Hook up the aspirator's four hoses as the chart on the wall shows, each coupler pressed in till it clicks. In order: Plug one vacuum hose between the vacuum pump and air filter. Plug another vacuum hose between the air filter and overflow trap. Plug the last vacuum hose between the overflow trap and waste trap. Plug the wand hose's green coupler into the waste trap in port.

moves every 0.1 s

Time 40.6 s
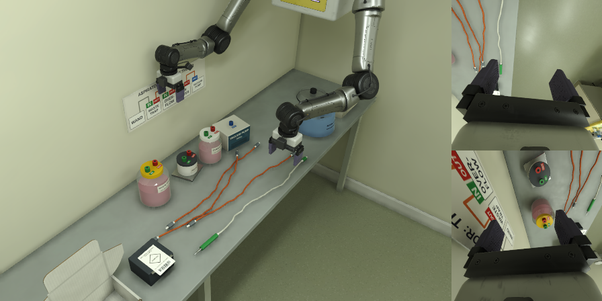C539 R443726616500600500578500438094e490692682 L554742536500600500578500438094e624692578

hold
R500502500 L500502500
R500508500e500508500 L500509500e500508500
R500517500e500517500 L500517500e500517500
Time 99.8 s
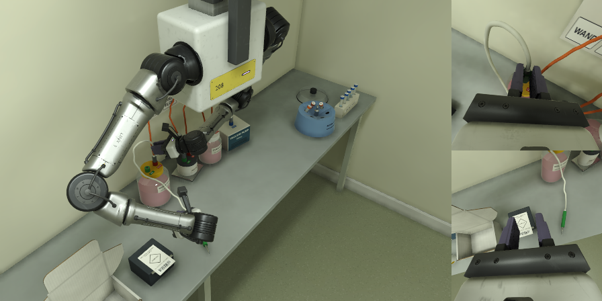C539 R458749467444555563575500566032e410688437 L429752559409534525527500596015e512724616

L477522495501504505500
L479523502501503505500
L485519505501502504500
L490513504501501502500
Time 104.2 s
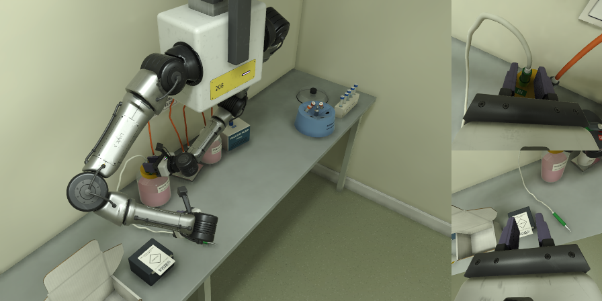C539 R458749467445555563575500566032e410688437 L420772561408525531532500595032e507726606

hold
hold
hold
L506499498
L513498495
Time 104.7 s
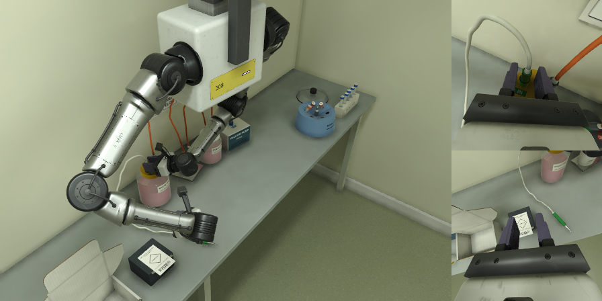C539 R458749467445555563575500566032e410688437 L421772561408526531532500595032e508726606

L523496493
L530494492500500500518
L537490493
L541486494e529505509
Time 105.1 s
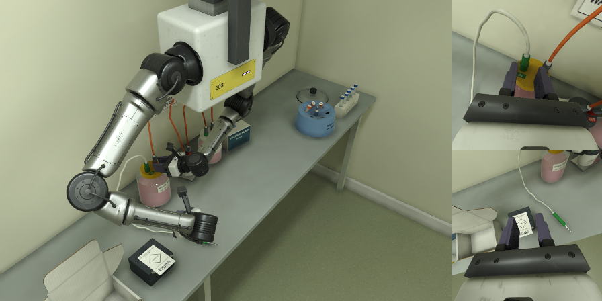C539 R458749467445555563575500566032e410688437 L433769557408526530532500595036e515728609

L543484497
L544482499
L543481500
L540483500
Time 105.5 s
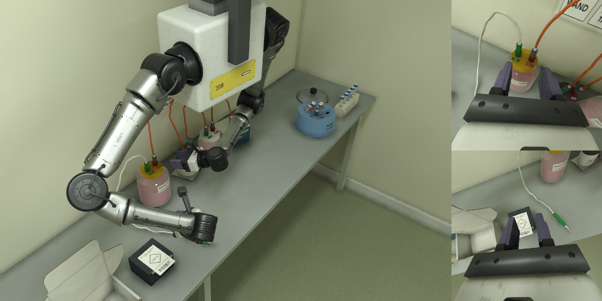C539 R458749467445555563575500566032e410688437 L452761557408527530531500595050e528728614

L531487500
L520491500
L509495500
L503499500
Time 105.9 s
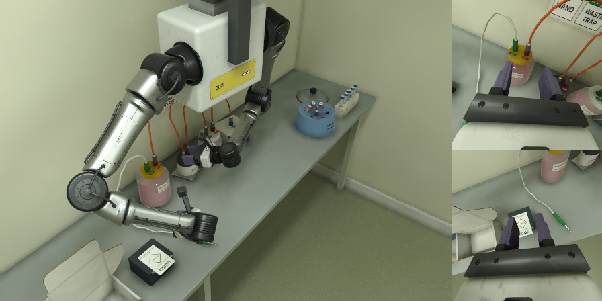C539 R458749467445555563575500566032e410688437 L462757557408526530532500595050e535728616

hold
hold
hold
hold
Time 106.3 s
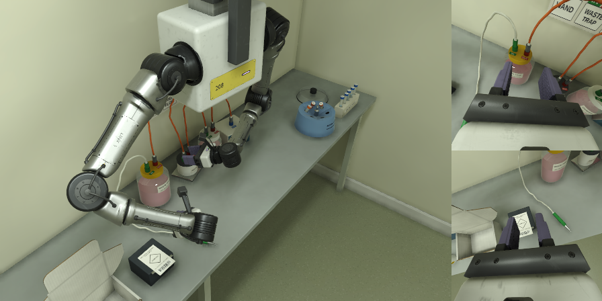C539 R458749467445555563575500566032e410688437 L462757557408526531532500595050e535728616

hold
hold
hold
hold
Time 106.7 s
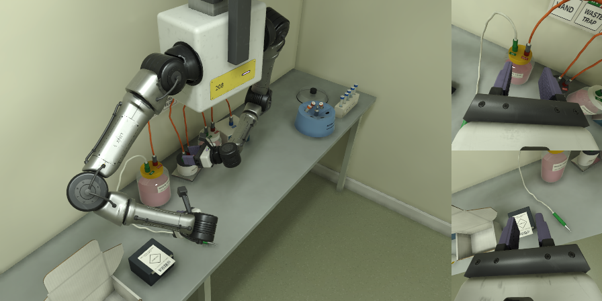C539 R458749467445555563575500566032e410688437 L462757557408526531532500595050e535728616

done
